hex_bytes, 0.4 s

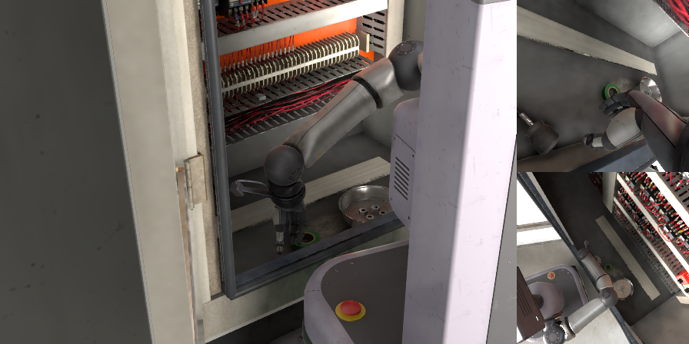R 14 874 1207, -9 95 -29, 26 30 92, 48, tips 12 9 104, 18 70 105, 3 70 105, -11 70 102. Camera 1066, -2 51 86, 100 4 0

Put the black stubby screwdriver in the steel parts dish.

9226389708587E18E4666800800800800800800800800800800800800
